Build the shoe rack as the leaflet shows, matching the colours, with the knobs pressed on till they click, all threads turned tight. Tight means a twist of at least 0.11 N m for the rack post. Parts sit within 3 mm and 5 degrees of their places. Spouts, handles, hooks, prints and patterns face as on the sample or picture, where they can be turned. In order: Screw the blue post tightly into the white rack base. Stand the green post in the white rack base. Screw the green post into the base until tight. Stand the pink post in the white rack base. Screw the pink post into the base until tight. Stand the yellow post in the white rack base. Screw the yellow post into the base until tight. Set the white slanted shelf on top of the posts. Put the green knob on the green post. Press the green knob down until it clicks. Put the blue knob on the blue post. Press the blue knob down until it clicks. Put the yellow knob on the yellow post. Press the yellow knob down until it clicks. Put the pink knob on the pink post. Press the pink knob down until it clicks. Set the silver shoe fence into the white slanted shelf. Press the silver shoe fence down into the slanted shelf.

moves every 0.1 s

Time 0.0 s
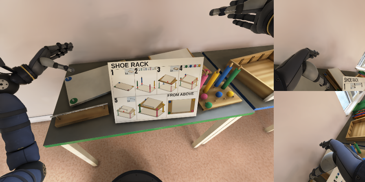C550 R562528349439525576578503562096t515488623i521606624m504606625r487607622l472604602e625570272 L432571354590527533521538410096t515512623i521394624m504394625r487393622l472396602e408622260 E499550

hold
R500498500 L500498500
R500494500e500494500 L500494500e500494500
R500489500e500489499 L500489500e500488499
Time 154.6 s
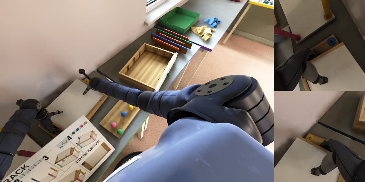C557 R416673368432573489528539588084t515500624i521598624m504600625r487599621l472596607e511616311 L380676315522584550534445576084t515499625i521402625m504400625r487401621l472405607e396598236 E460556

R493485490i500487502m500484501r500487501 L508482510i500512501m500516501r500513501
R493487490i500487501m500484500r500487501 L508484510i500513501m500516500r500514501
R492493490i500487501m500484500r500487501 Lm500517500
Ri499487501m500484500r500487501 Li500513501m500517500r500514501
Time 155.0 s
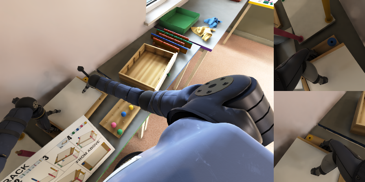C557 R416669368432573490528538588081t515500624i521596625m504597625r487596621l473593608e512616312 L379671314522584550534446577081t515499625i521404625m504402625r487403621l472405607e394597234 E460556

Ri499487501m500484500l500503499 Lm500517500r500514501
Rm500484500l500504498 Li500513501m500518500r500515501
R491495488i500487501m500483500r501487501 L508492511
R488486485l499501499 L506483509m500518500
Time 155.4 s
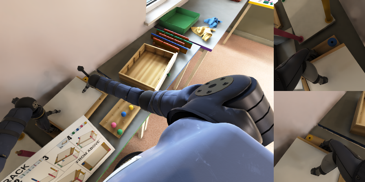C557 R416668368432573490528538588080t515500624i521594625m504596625r487595621l473593608e513616312 L379671314522584549535446577079t515499625i521406625m504405625r488405621l472405607e394597234 E460556

R485476482497499503500i500487501 L503472507i499512501r500514501
R483467478m501483499l499502499 L500463505504501498500m500518499
R481461476497499503500e493497500 L499458503r500514501
R480459476i499487501m500482499e491495502 L499456502505501497500
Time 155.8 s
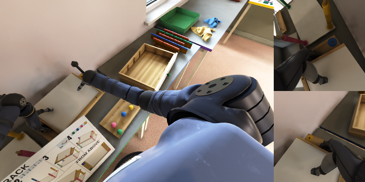C557 R413655365432573491529538588080t515500624i521594625m505595625r488595622l473592608e512615312 L375658311522585549535447577078t515499625i521407625m504406625r488406622l472405607e388593229 E460556

R480459476497499502500r500487501e490492507 L499456502505501497500
R481459475i499487501e489490508 L499457502e487484493
R481459476m500482499l499504499e487490505 L498456503m500518499r500514500
R481459475496498503500i499486501e484491501 L498456502504501498500
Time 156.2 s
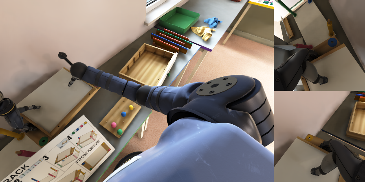C557 R409638360432573492531537588080t515500624i521594625m504595625r487594622l473592608e509611316 L371640306523584549536446576078t515499625i521407625m504406625r488406622l472405607e382585224 E460556

R481459475m500481499r500487500e483489502 L499457501
R480458475497499503500e484484508 L499457501505501497500
R480459474e482483508 L498457502
R481459474e479484503 L498457502504501498500i499510501m499519499
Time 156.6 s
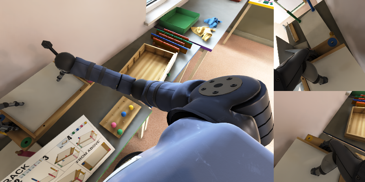C557 R404621356432573494532537587079t515500624i521593625m504594625r487594622l472595607e503605320 L366623302523584549536446576078t515499625i521407625m504406625r488406622l472405607e377578220 E460556

R481459474i500487501 L499457502504502498500r499514500
R481459474496498503500e478481502 L498457501
R482463475m500480498e482476508 L500461502r500514500e494480498
R484470477i500486501e487477510 L502469504i500510500e494478498
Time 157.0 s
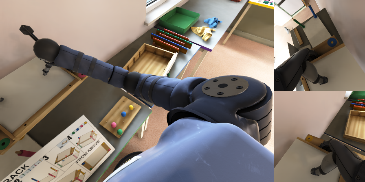C557 R400604351432573494533538586079t515500624i521594625m504595625r487594622l472595607e496596324 L361606298524584548538446576079t515499625i520407626m503405625r487406622l472405607e374570218 E460556

R487480480e490483506 L505479507m500520498e495483499
R489490483r501486500e493493501 L507489510
hold
hold
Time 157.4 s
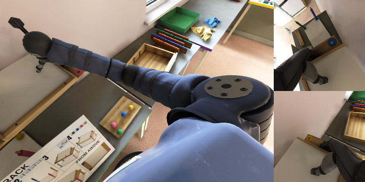C557 R399599350432573494533538586079t515500624i521593625m504594625r488594621l472595607e495591327 L360601296524585548538447576078t515499625i521407625m504405625r487406622l472405607e372565217 E460556

Li500510501m501521499
Rm501479498
B500500495
Rm500479498 Lm500521498r500515500 B500500487
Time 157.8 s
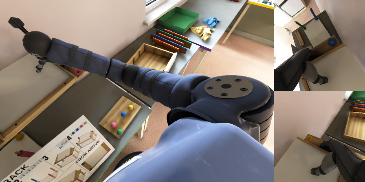C557 R399599350432573494533538586079t515500624i522593626m505594625r488594621l472595607e495591327 L360601296524584548538447576079t515499625i521407625m504405625r487406622l472405607e373565217 E460556

Lm500522498 B500500477
R493499487 L511498514505501498500 B500500468
Ri499487500r500487500 B500500459
B500500451
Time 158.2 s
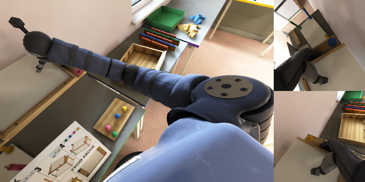C557 R399599350432573494533538586079t515500624i521593625m504594625r488594621l472595607e493591327 L360601297524584548538446575078t515499625i521407625m504405625r488406621l472405607e373565214 E460556

R493498486 Lm500522498 B500500444
Ri499487501m500479498 L511498513 B500500438
R493499486 Lm500523498 B500500433
Rr500487501 B500500428
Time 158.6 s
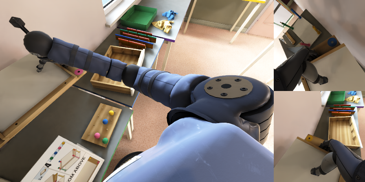C557 R399599350431573494533538586079t515500624i521593625m504594625r488594621l472595607e493592327 L360601297525584548538446575078t515499625i521407625m504406625r488406621l472405607e373565213 E460556

Ri499487501 B500500424
R492499485497498502500 L511498512 B500500422
R492498485m500478498 Li500510501 B500500421
R492498485r500487500 B500500420
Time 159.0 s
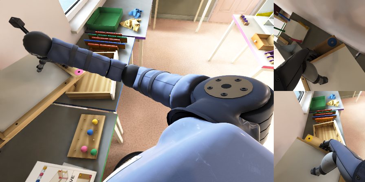C557 R399599350432573495534538586079t515500624i521593625m504594625r487594622l472595607e492591326 L360601297525584548538446575078t515499625i521407625m504406625r488406621l472405607e373565213 E460556

B500500421
Lm500524498 B500500423
Li499510501 B500500426
B500500429
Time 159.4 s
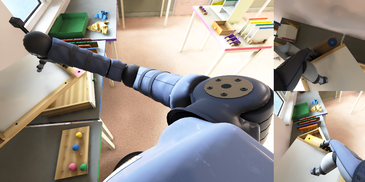C557 R400599350432573495534538586079t515500624i521593625m504594625r487594622l472595607e493591326 L360601297524584548538446575078t515499625i521407626m504406625r488406621l472405607e373565213 E460556

B500500435
R491498484 B500500441
Li499509501 B500500448
B500500456
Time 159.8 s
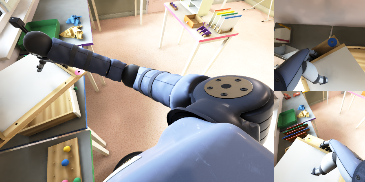C557 R400599350432573495534538586079t515500624i521593625m504594625r487594621l472595607e493591326 L360601297524584548538446575078t515499625i521407626m504406625r488406621l472405607e373565215 E460556

R490498484 L509498510 B500500464
Lm500525498 B500500472
R490499483 B500500481
L509498510 B500500491
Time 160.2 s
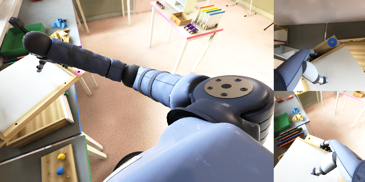C557 R399599350432573495534538586079t515500624i521593625m504594625r487594621l472595607e495591326 L360601297524584548538446575078t515499625i521407626m504406625r487406621l472405607e372565216 E460556

R489498483497496503500i500488501m500477499 L509498509
Rr500488501 B498500501
B496500501
Rm500477498 Li500509500 B495500500
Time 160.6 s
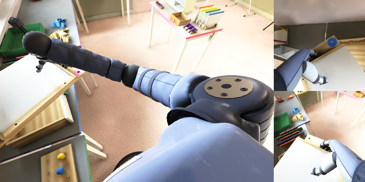C557 R399599350432573495533537587079t515500624i521594625m504594626r487594622l472595607e495591327 L360601296524584548538446575078t515499625i521407626m504406625r487406621l472405607e373565217 E460556

B495500500
B494500500
B492500500
R491499485m500476497r501487500 B491500500
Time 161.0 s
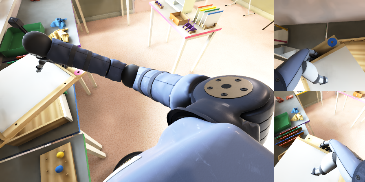C557 R399599350432573495533538587079t515500624i521594625m504594626r487594622l472595607e495591326 L360601296524584548538446575078t515499625i521407625m504406625r487406621l472405607e373565216 E460556

Li500508501 B491500500
Lm500526497 B490500500
Ri499487500m501476497 Lr500514501 B490500500
B490500500
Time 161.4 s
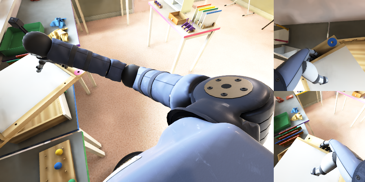C557 R399599350432573495533537587078t515500624i521593625m504594625r488593622l472595607e495591327 L360600296524584548538446575078t515499625i521407625m504406625r487406622l472405607e372565217 E460556

B490500500
Rm500477497 Lr500514500 B490500500
Ri500488501 B491500500
B491500500
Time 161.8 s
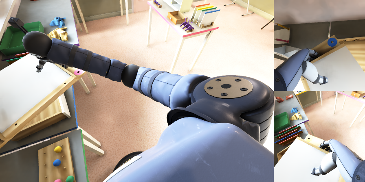C557 R399599350432573495533537587078t515500624i521593625m504593625r488593622l472595607e495591327 L360600296524584548538446575078t515499625i521407625m504406625r487406622l472405607e372565217 E460556

Ri499489501r500489500 Li499508501 B492500500
Lr500513500 B494500500
B495500500
Lm500527497 B496500500
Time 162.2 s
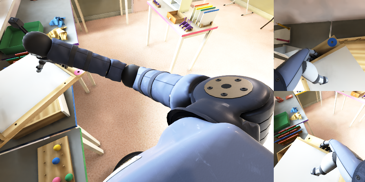C557 R399599350432573495533537587078t515500624i521593625m504593625r488593621l472595607e495591327 L360600296524584548538446575078t515499625i521407626m504406625r487406622l472405607e372565216 E460556

Li500508500 B497500500
Rr500489501
Ri500489501 B497500500
B490500500
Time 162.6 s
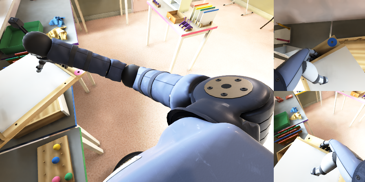C557 R399599350432573495533538587079t515500624i521593625m504594625r487594622l472595607e495591327 L360601296524584548538446575078t515499625i521407625m504406625r487407622l472405607e372565216 E460556

B480500500
B471500500
Li499507501 B463500500
Rr500489500 B455500500
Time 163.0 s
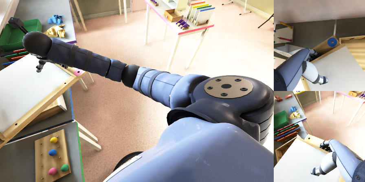C557 R399599350432573495533538587079t515500624i521593625m504594625r487594622l472595607e494591328 L360601296524584548538446575078t515499625i521407625m504406625r487406622l472405607e371565218 E460556

Lr500512500 B448500500
Li500507501 B442500500
B438500500
Lm500527496 B435500500
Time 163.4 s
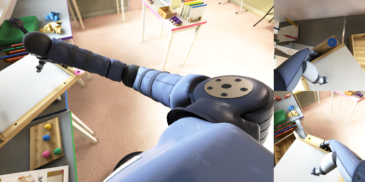C557 R399599350432573495533538587079t515500624i521593625m504594625r487594621l472595607e493591329 L360601296524584548538446575078t515499625i521407626m504406625r487406622l472405607e370565219 E460556

B433500500
Ri499489501 Lm500528496 B432500500
Rr501490501 B432500500
B434500500
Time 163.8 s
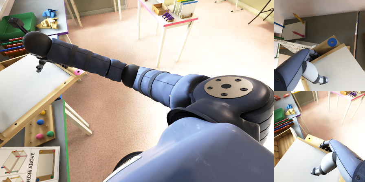C557 R399599350432573495533537587079t515500624i521593626m504594625r488594622l472595607e493591330 L360600296524584548538446575078t515499625i521407626m504406625r487407621l472405607e370565219 E460556

Li500507500 B438500500
B442500500
Ri500489500 B448500500
B454500501
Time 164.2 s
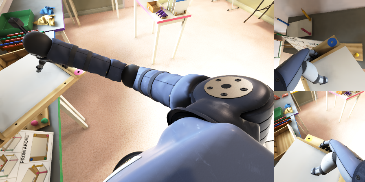C557 R399599350432573495533537587079t515500624i521593625m504594625r488594622l472595607e493592329 L360600296524584548538446575078t515499625i521407625m504406625r487407621l472405607e370565219 E460556

Rr500489501 Li500506501r501511500 B462500501
B470500500
B479500500
Ri499490501 L508500514 B488500500
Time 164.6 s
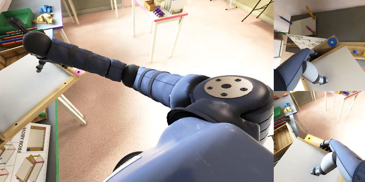C557 R399598350432573495533537587079t515500624i521593625m504594625r488594622l472595607e494592328 L360600297524584548538446575078t515499625i521407625m504406625r488406621l472405607e371565218 E460556

Rr500489500 Lr500511501
Rm499476498 B500500501
B501500503
B501500505
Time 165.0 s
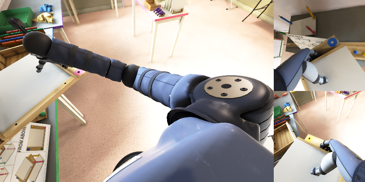C557 R399599350432573495533538587079t515500624i521593625m503594625r487594622l472595607e495591326 L360601296524584548538446575078t515499625i521407625m504406625r488406622l472405607e373565216 E460556

B501500508
Rm501476497 Lm500529496 B501500509
Ri500489501 B501500510
B502500511
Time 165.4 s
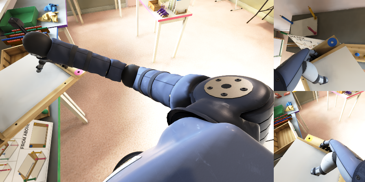C557 R399599350432573495533537587079t515500624i521594625m504594625r487594622l472595607e496591327 L360601296524584548538446575078t515499625i521407625m504406625r488406622l472405607e372565217 E460556

B502500513
Rm500475497 B502500514
B502500515
B503500516
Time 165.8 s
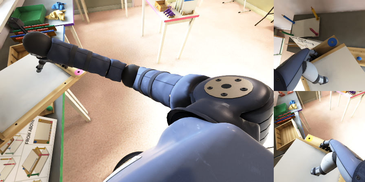C557 R399599350432573495533537587079t515500624i521593625m504594625r487594622l472595607e496591327 L360601296524584548538446575078t515499625i521407625m504406625r488406622l472405607e372565217 E460556

Li499506501r499511500 B503500516
B503500517
B502500517
Li499506500 B502500517
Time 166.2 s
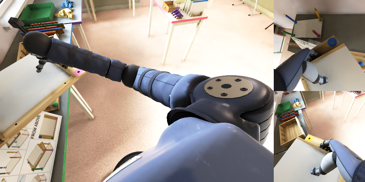C557 R399599350432573495533537587079t515500624i521593625m504594625r487594621l472595607e496591327 L360601296524584548538446575078t515499625i521407626m504406625r487406622l472405607e373565217 E460556

B503500517
Li500505500r500510500 B503500517
B503500516
B502500515
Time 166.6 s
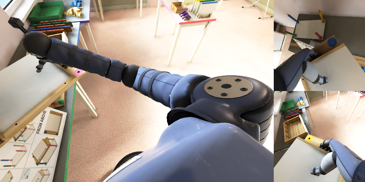C557 R399599350432573495533537587079t515500624i521593625m504594625r487594621l472595607e496591327 L360601296524584548538446575078t515499625i521407625m504406625r487406621l472405607e373565217 E460556

B502500515
Lm500530496 B502500514
B502500513
Rm501474497 Lr501510501 B502500511
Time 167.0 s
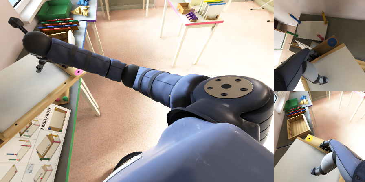C557 R399599350432573495533537587079t515500624i521593625m504594625r487594621l472595607e496591327 L360601296524584548538446575078t515499625i521407625m504406625r487406621l472405607e372565217 E460556

B502500510
B501500508
Lm500530495 B501500507
B501500505
